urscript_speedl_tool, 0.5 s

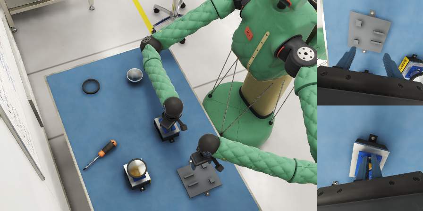R 138 1687 847, 0 100 0, -62 0 -79, 8. L 267 1594 626, 0 100 0, -91 0 -41, 67. Base. Camera 1766, 4 87 50, 100 -5 0

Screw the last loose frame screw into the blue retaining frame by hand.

speedl(in_tool([-0.001, -0.001, 0.000, -0.01, -0.01, 0.43]), a=5) # right
rq_move(240) # right
speedl(in_tool([0.000, 0.000, 0.000, 0.00, 0.00, 0.00]), a=5) # left
rq_move(99) # left
set_base([0.000, 0.000, 0.000])
